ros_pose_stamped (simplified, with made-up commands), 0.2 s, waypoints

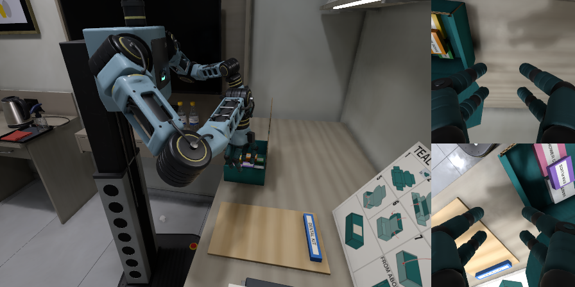R 375 -119 965, 7 -2 -100, 69 73 3, 46, tips 18 -31 131, 19 31 131, -19 31 131, -19 -31 131. L 425 231 1011, 37 -6 -93, 14 99 0, 40, tips 19 28 131, 19 -28 131, -19 -28 131, -19 28 131. Base. Camera 311 -790 1389, -3 89 -46, 100 2 -2
right_pose: {position: {x: 0.3750, y: -0.1188, z: 0.9646}, orientation: {x: 0.370, y: 0.928, z: 0.002, w: 0.036}}
right_gripper: {position: 0.0464}
right_thumb: {thumb_x: 0.0184, thumb_y: -0.0314, thumb_z: 0.1306}
right_index: {index_x: 0.0186, index_y: 0.0312, index_z: 0.1309}
right_middle: {middle_x: -0.0186, middle_y: 0.0310, middle_z: 0.1309}
right_ring: {ring_x: -0.0186, ring_y: -0.0312, ring_z: 0.1308}
left_pose: {position: {x: 0.4255, y: 0.2310, z: 1.0112}, orientation: {x: 0.068, y: 0.979, z: -0.016, w: 0.190}}
left_gripper: {position: 0.0397}
left_thumb: {thumb_x: 0.0187, thumb_y: 0.0279, thumb_z: 0.1309}
left_index: {index_x: 0.0186, index_y: -0.0281, index_z: 0.1308}
left_middle: {middle_x: -0.0186, middle_y: -0.0278, middle_z: 0.1311}
left_ring: {ring_x: -0.0186, ring_y: 0.0280, ring_z: 0.1312}
base: {forward: 0.0000, left: 0.0000, turn_left: 0.000}

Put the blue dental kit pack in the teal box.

right_pose: {position: {x: 0.3724, y: -0.1751, z: 0.9643}, orientation: {x: 0.465, y: 0.885, z: -0.003, w: 0.029}}
right_gripper: {position: 0.0475}
right_thumb: {thumb_x: 0.0184, thumb_y: -0.0310, thumb_z: 0.1307}
right_index: {index_x: 0.0186, index_y: 0.0314, index_z: 0.1310}
right_middle: {middle_x: -0.0186, middle_y: 0.0311, middle_z: 0.1309}
right_ring: {ring_x: -0.0186, ring_y: -0.0308, ring_z: 0.1309}
left_pose: {position: {x: 0.4257, y: 0.2319, z: 1.0109}, orientation: {x: 0.068, y: 0.979, z: -0.016, w: 0.190}}
left_gripper: {position: 0.0396}
left_thumb: {thumb_x: 0.0187, thumb_y: 0.0276, thumb_z: 0.1298}
left_index: {index_x: 0.0186, index_y: -0.0276, index_z: 0.1306}
left_middle: {middle_x: -0.0186, middle_y: -0.0277, middle_z: 0.1311}
left_ring: {ring_x: -0.0186, ring_y: 0.0277, ring_z: 0.1313}
base: {forward: -0.0005, left: 0.0001, turn_left: 0.000}
